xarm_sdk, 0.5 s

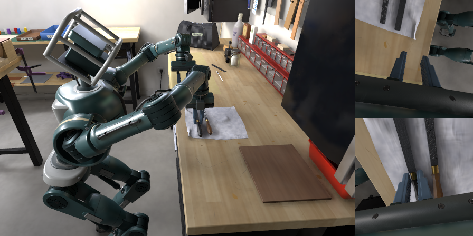R 458 -27 19, 0 0 -100, 100 -3 0, 14. L 413 164 84, 0 -34 -94, -100 1 0, 28. Base. Camera 318 -839 564, 5 84 -55, 100 -7 0
right.set_servo_cartesian([458.0, -27.3, 19.0, -179.9, -0.1, 88.5])
right.set_gripper_position(107)
left.set_servo_cartesian([413.3, 163.5, 83.9, -179.8, -19.6, -90.4])
left.set_gripper_position(218)
base.move(0.0, 0.0, 0.0)

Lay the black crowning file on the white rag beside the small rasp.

right.set_servo_cartesian([457.8, -28.3, 17.1, -179.9, -0.1, 88.5])
right.set_gripper_position(215)
left.set_servo_cartesian([414.7, 151.4, 79.2, -179.6, -17.2, -90.4])
base.move(-0.1, 0.0, 0.0)
